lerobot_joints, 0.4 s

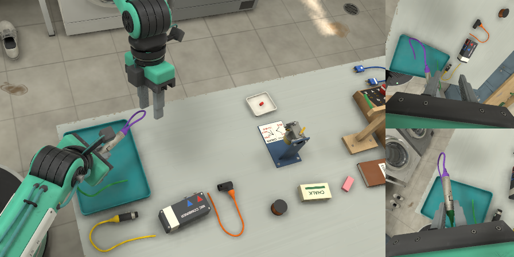R joints 87 12 -91 99 83 -52 22, 527 181 153, 9 60 -79, 93 -34 -15, 17. L joints 124 57 -119 104 113 -64 98, 607 279 255, 22 -33 -92, 81 -47 36, 40. Torso joints 625. Camera 724 -162 988, -2 50 -86, 94 30 15
{"right_j1.pos": 87.2, "right_j2.pos": 12.2, "right_j3.pos": -90.6, "right_j4.pos": 99.1, "right_j5.pos": 82.5, "right_j6.pos": -51.8, "right_j7.pos": 21.6, "right_grip.pos": 16, "left_j1.pos": 123.9, "left_j2.pos": 57.1, "left_j3.pos": -118.9, "left_j4.pos": 103.9, "left_j5.pos": 113.4, "left_j6.pos": -63.7, "left_j7.pos": 97.9, "left_grip.pos": 37, "t1.pos": 625.2}

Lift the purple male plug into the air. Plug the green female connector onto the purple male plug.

{"right_j1.pos": 84.6, "right_j2.pos": 10.6, "right_j3.pos": -97.3, "right_j4.pos": 103.4, "right_j5.pos": 69.6, "right_j6.pos": -49.4, "right_j7.pos": 24.5, "right_grip.pos": 0, "left_j1.pos": 123.9, "left_j2.pos": 57.0, "left_j3.pos": -119.0, "left_j4.pos": 103.9, "left_j5.pos": 113.3, "left_j6.pos": -63.7, "left_j7.pos": 98.0, "left_grip.pos": 37, "t1.pos": 625.9}
